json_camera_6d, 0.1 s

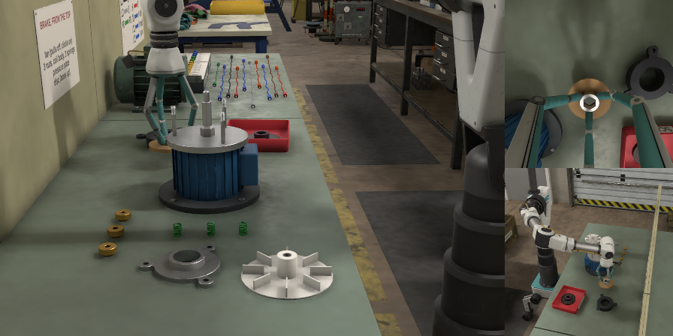R -186 -67 1442, 1 95 32, 58 -27 77, 32, tips 0 -21 199, 20 12 199, -20 12 199. Base. Camera 466, -1 -95 -32
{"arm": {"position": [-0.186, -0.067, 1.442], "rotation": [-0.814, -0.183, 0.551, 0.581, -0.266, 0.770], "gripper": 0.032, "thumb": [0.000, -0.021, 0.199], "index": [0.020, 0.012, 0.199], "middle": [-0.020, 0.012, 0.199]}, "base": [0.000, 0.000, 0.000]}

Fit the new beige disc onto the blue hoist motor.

{"arm": {"position": [-0.174, -0.123, 1.400], "rotation": [-0.829, -0.175, 0.531, 0.559, -0.270, 0.784], "gripper": 0.017, "thumb": [0.000, -0.002, 0.193], "index": [-0.003, -0.001, 0.191], "middle": [0.005, -0.003, 0.190]}, "base": [0.000, 0.000, 0.000]}
